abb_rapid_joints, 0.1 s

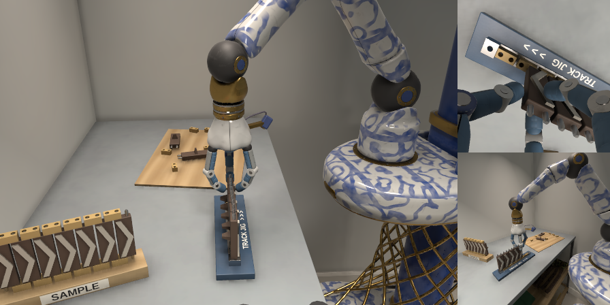R joints 5 29 27 99 -15 56 -50, 505 127 953, -1 0 -100, 20 98 0, 23, tips 0 -19 145, 17 10 146, -17 10 146. Torso joints 519. Base. Camera 678 843 1375, -21 -88 -43, -97 24 -1
MoveAbsJ [4.7,28.6,26.9,99.5,-14.9,56.2,-50.4], vmax, fine, tool0;
g_MoveTo 23.3;
Set_thumb [0.0,-19.4,145.3];
Set_index [17.5,9.8,146.0];
Set_middle [-16.8,9.9,146.0];
Set_torso [518.6];
Set_base [0.0,0.0,0.0];

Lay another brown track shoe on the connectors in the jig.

g_MoveTo 28.6;
Set_thumb [0.0,-21.4,146.3];
Set_index [19.2,10.5,146.9];
Set_middle [-19.6,10.9,146.9];
Set_base [-0.1,0.2,0.0];
